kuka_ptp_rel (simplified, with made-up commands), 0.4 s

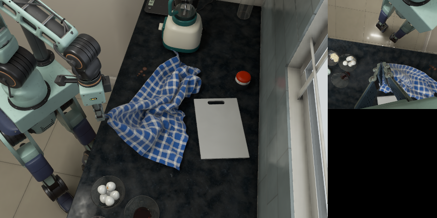R joints -25 -7 -9 125 -1 61 -39, 333 89 211, 0 1 -100, -83 56 1, 2. Torso joints 405. Camera 818 -171 1029, -36 42 -83, 73 68 3

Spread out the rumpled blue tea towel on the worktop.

PTP_REL {A1 4.35, A2 8.64, A3 -5.80, A4 6.97, A5 1.99, A6 -15.40, A7 -22.71}
GRIP(0.4)
